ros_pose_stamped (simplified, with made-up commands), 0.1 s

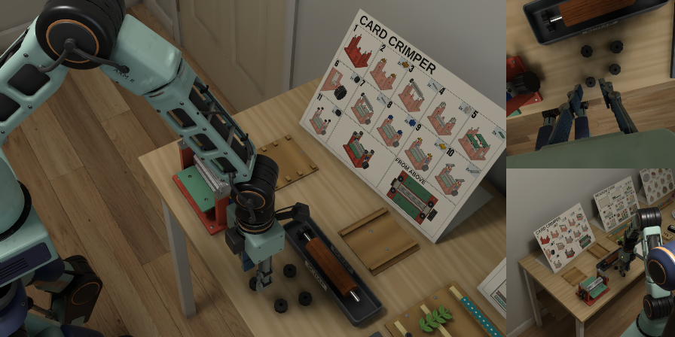R 396 -287 56, 1 0 -100, -4 -100 0, 40. Base. Camera 63 -766 1104, 35 51 -78, 83 -56 1
pose: {position: {x: 0.3955, y: -0.2870, z: 0.0556}, orientation: {x: 1.000, y: -0.018, z: 0.005, w: 0.002}}
gripper: {position: 0.0402}
base: {forward: 0.0000, left: 0.0000, turn_left: 0.000}

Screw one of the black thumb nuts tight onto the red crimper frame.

pose: {position: {x: 0.3954, y: -0.2869, z: 0.0433}, orientation: {x: 1.000, y: -0.018, z: 0.005, w: 0.001}}
base: {forward: 0.0001, left: -0.0001, turn_left: 0.000}
